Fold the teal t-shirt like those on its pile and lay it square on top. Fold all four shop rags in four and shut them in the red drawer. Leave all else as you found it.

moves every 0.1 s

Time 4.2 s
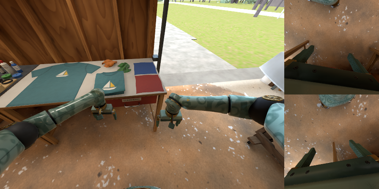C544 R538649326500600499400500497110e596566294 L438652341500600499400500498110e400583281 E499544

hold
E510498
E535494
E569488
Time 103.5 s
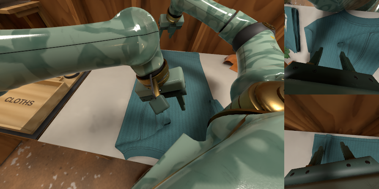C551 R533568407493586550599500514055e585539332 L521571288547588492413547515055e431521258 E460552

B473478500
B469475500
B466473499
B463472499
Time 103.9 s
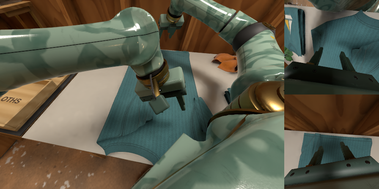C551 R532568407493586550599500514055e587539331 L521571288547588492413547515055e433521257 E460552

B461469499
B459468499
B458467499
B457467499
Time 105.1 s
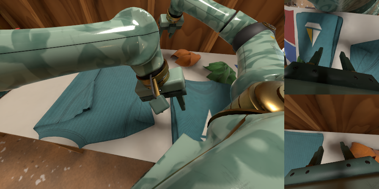C551 R532568407493586550599500514055e587539331 L521571288546588492413547515055e432521257 E460552

B479483500
B483487500
B488490500
B493494499
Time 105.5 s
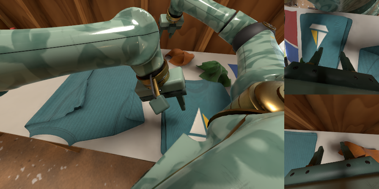C551 R532568407493586550599500514055e586539332 L521571288546588492413547515055e432522257 E460552

hold
hold
hold
hold
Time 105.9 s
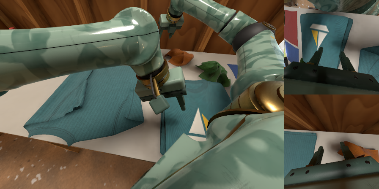C551 R532568407493586550599500514055e587539331 L521571288547588492413547515055e433521257 E460552

hold
hold
R485503506 L487503502501500507500
R470506513500501500500 L475505505502500514500
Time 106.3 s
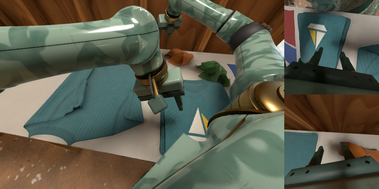C551 R528569409493586550599500514055e585539333 L518572288541591493410541516055e432520257 E460552

R461509516500502500500 L468506507503500517500
R462509516 L468506507503500517500
R463508515500501500500 L469505506503499517500
R463507516500501500500 L469505506503499517500
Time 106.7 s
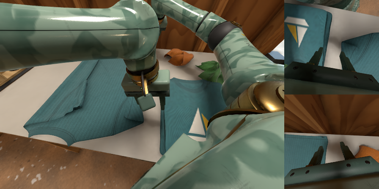C551 R513573416494587549599500511055e569540339 L505574291518598497403518516055e434513255 E460552

R462508516500502500500 L468505507503500517500
R464507515 L470505506503500516500
R478504509 L482502503502500510500
R492500503 L494500501
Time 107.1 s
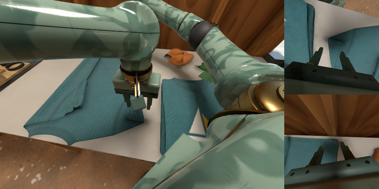C551 R502576421495587549600500510055e552540341 L495575293500600500401500516055e436507253 E460552

R500499500 L500499500
hold
R500502500 L500502499500500501500
R502514502499500501500 L500515499501500504500
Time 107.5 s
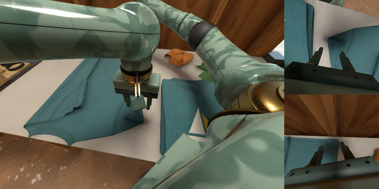C551 R501576421495587549600500510055e552541341 L495576293499600500401499517055e437507254 E460552

R503527505498500503500 L499528499502500506500
R504535507498500504500 L499535500501500508500
R503534506498500504500 L499534500501500508500
R502525503 L499526499
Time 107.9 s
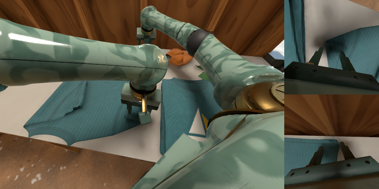C551 R503589424491588547599505510055e552546341 L494589293489599501402489516055e442512257 E460552

R501515501 L500516499
R500511499500500500500 L500512499
R500510499500500500496 L500510499500500500495e498510503
R499506500 L499506500e497508502
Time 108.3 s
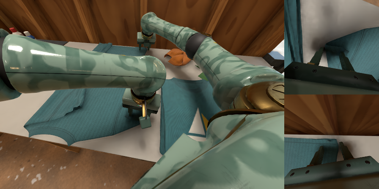C551 R503595424490588547599506510050e551549341 L495594294489599502402489516050e442515258 E460552

R497502500500500500494 L497506500500500501493e496506501
R497502500e498497501 L495505500
R495502500499500500493 L493505501500500502492
R494502499 L492505501500501502490
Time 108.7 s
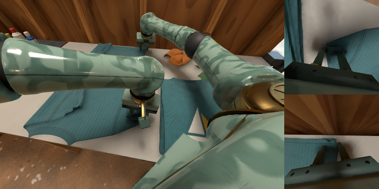C551 R502595424491588546599505509039e550548341 L494594294490599502402490516040e441516259 E460552

R494501499500500501495 L491504502501501502493
R494501499 L491504502
R494501500500500501494 L492504501501500503494
R494501500 L492503501500500503500
